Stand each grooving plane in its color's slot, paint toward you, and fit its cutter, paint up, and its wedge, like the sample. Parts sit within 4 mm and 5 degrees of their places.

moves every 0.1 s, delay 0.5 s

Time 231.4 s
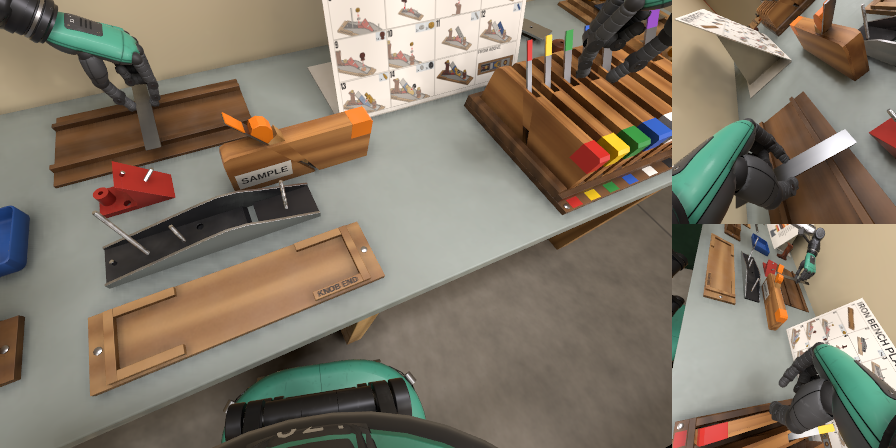C561 R585555336500600500402500520011t515528624i515565626m506543574r490540566l478539559e624532257 L420584353499600502408500461010t515471624i515437626m507456567r490458559l479459554e398549264

L549474493506502501500
L554484496505502502500
L556492497505502502500
L557494498506502501500
L557495497508502501500
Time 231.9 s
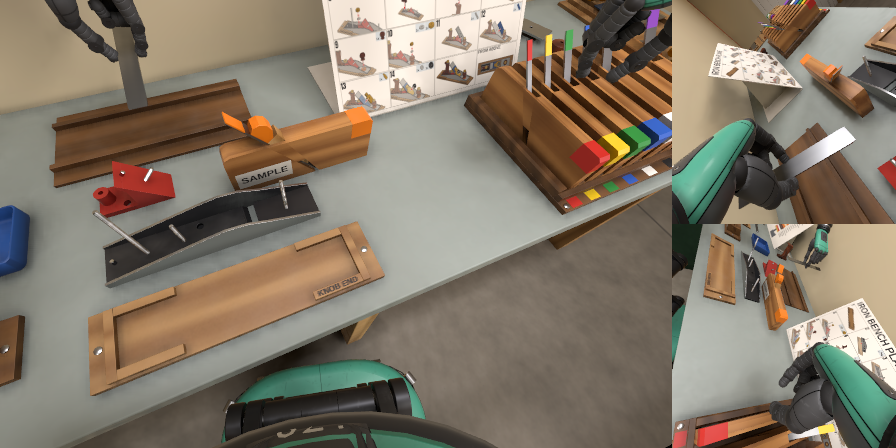C561 R585555336500600500402500520011t515528624i515565626m506543574r490540566l478539559e624533257 L431559347497599512407501464010t515471624i515437626m507456567r490458559l479459554e393543261

L556494496510503502500e515499513
L549495495513505504500
L539496495517506504500
L528497494518506504500
L521498494518506504500
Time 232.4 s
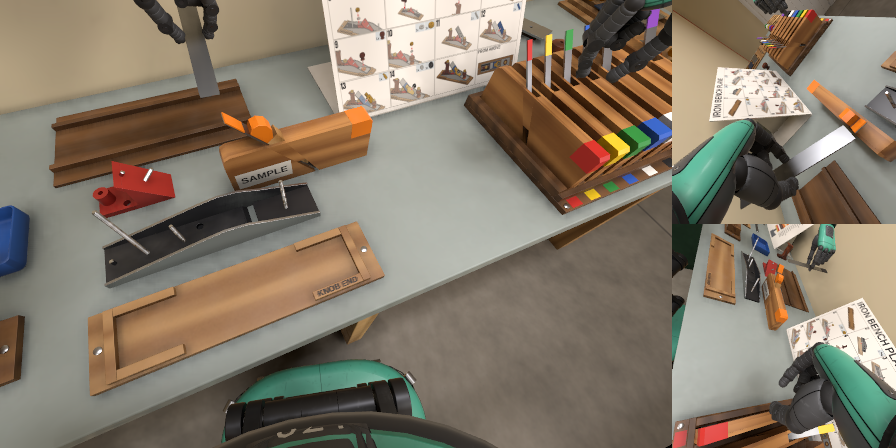C561 R585555336500600500402500520011t515528624i515565626m506543574r490540566l478539559e624532257 L458553346494597522406502467010t515471624i515437626m507456567r490458559l479459554e398543267

L518497494518506505500
L518498494518506505500
L515498495516505504500
L511499496513504503500
L507499498508502502500
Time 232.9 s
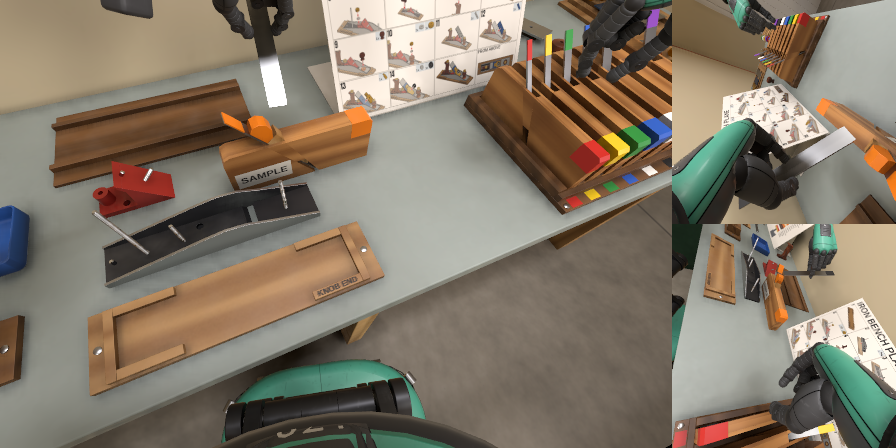C561 R585555336500600500402500520011t515528624i515565626m506543574r490540566l478539559e624533257 L479551345490588547403502476010t515471624i515437626m507456567r490458559l479459554e403544271

hold
hold
Lt499493499
hold
hold
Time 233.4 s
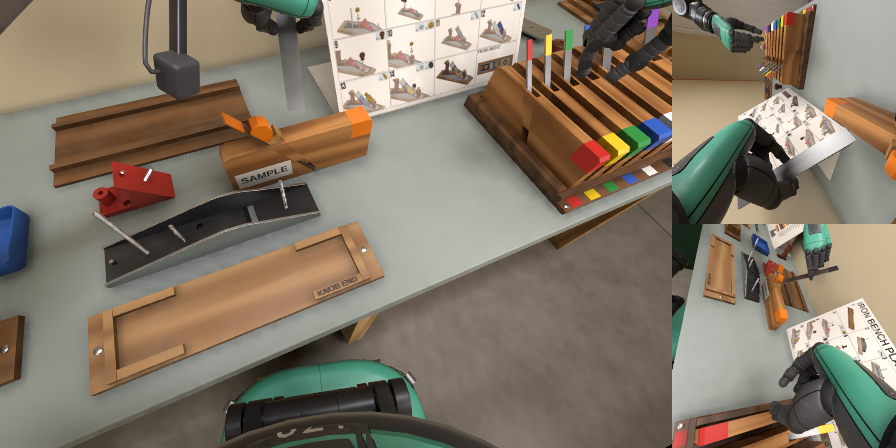C561 R585554336500600500402500520011t515528624i515565626m506543574r490540566l478539559e624532257 L486549344489571569401500485010t515471624i515437626m507456567r490458559l479459554e403547270

hold
hold
L499500499
hold
hold
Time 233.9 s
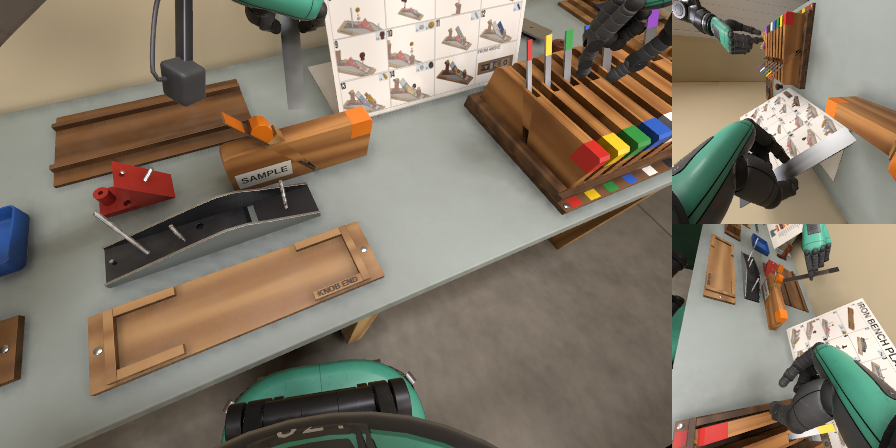C561 R585554336500600500402500520011t515528624i515565626m506543574r490540566l478539559e624532257 L487549344489571570401500485011t514471625i515437626m507456567r490458559l479459554e403547270

hold
B500497500
B500490502
B499479504
L503499500 B498469506
